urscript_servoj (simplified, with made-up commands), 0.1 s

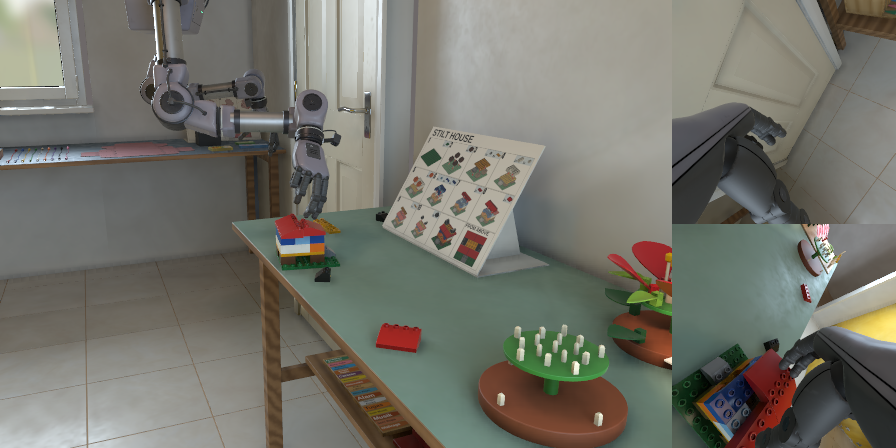R joints -4 19 92 -15 -95 66, 334 -480 126, -34 3 -94, 27 -95 -13, 73, tips 15 2 124, 25 91 125, 5 91 126, -11 40 66, -27 37 59. L joints -29 11 126 -4 -89 -1, 218 359 152, -47 26 -85, -88 -3 48, 96, tips 15 12 123, 26 -105 124, 5 -106 125, -16 -106 122, -39 -101 104. Torso joints 576. Base. Camera 254 -1757 428, 11 96 -26, 99 -12 0
right: servoj([-0.0697, 0.3269, 1.6114, -0.2554, -1.6562, 1.1604])
right: rq_move(60)
right: set_thumb([0.015, 0.002, 0.124])
right: set_index([0.025, 0.091, 0.125])
right: set_middle([0.005, 0.091, 0.126])
right: set_ring([-0.011, 0.040, 0.066])
right: set_little([-0.027, 0.037, 0.059])
left: servoj([-0.5004, 0.1958, 2.2009, -0.0679, -1.5560, -0.0179])
left: rq_move(0)
left: set_thumb([0.015, 0.012, 0.123])
left: set_index([0.026, -0.105, 0.124])
left: set_middle([0.005, -0.106, 0.125])
left: set_ring([-0.016, -0.106, 0.122])
left: set_little([-0.039, -0.101, 0.104])
set_torso([0.576])
set_base([0.000, 0.000, 0.0000])

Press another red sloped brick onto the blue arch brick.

right: servoj([-0.0465, 0.2911, 1.5809, -0.3032, -1.6722, 1.0920])
right: rq_move(61)
right: set_little([-0.027, 0.037, 0.058])
left: servoj([-0.5009, 0.1980, 2.2013, -0.0642, -1.5571, -0.0162])
left: set_little([-0.040, -0.102, 0.103])
set_base([0.000, 0.000, 0.0001])
